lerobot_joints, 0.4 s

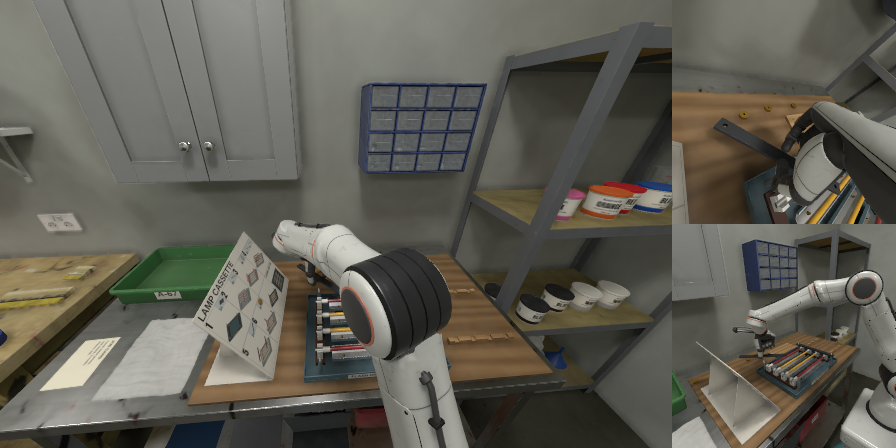R joints -24 22 91 -61 71 73, 685 147 102, 2 2 -100, 66 -76 0, 6, tips 24 46 155, 26 83 157, 9 63 89, -14 60 80, -31 60 73. Torso joints 435. Base. Head -5 28. Camera 33 150 680, 88 -7 -46, -8 -100 0
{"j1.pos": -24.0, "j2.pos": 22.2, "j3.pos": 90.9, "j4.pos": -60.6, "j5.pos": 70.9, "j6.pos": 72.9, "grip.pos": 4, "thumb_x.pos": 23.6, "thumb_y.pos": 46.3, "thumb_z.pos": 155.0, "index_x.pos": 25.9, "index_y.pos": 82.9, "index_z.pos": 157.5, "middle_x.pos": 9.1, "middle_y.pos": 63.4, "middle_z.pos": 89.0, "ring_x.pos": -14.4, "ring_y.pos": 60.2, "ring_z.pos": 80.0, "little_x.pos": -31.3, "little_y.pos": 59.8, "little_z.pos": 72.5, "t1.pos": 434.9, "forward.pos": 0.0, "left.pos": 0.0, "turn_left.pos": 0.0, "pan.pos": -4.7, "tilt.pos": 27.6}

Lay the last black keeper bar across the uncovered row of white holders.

{"j1.pos": -28.3, "j2.pos": 19.7, "j3.pos": 92.5, "j4.pos": -64.2, "j5.pos": 88.2, "j6.pos": 81.2, "grip.pos": 0, "thumb_x.pos": 25.6, "thumb_y.pos": 62.2, "thumb_z.pos": 147.5, "index_x.pos": 28.4, "index_y.pos": 68.2, "index_z.pos": 149.7, "middle_x.pos": 9.1, "middle_y.pos": 63.5, "middle_z.pos": 88.9, "ring_x.pos": -14.7, "ring_y.pos": 59.8, "ring_z.pos": 80.6, "little_x.pos": -30.7, "little_y.pos": 59.8, "little_z.pos": 72.3, "t1.pos": 434.9, "forward.pos": 0.0, "left.pos": -0.1, "turn_left.pos": 0.0, "pan.pos": -4.7, "tilt.pos": 27.6}
